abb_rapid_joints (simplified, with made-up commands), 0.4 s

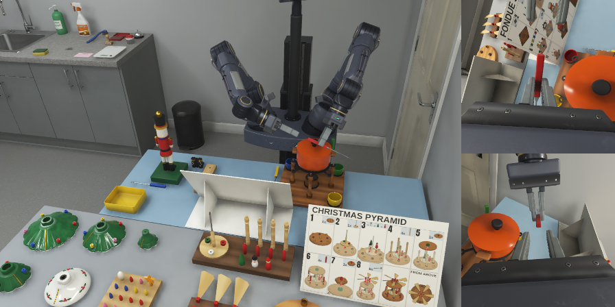R joints -8 33 11 86 46 56 -128, 502 71 1100, 0 91 -42, 87 21 45, 30. L joints -20 6 -17 106 7 37 91, 497 173 1064, 50 -36 -79, -87 -22 -45, 11. Torso joints 477. Base. Camera 1764 208 1902, -78 -25 -58, -26 96 -6
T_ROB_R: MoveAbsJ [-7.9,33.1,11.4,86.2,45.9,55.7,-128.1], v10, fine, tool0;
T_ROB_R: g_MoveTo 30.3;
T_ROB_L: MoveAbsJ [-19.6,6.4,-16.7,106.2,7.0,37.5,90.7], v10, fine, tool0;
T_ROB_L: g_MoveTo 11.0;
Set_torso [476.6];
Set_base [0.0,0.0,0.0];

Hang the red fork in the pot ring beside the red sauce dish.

T_ROB_R: MoveAbsJ [-8.7,34.2,11.7,85.6,45.8,55.1,-127.8], v20, fine, tool0;
T_ROB_L: g_MoveTo 0.0;
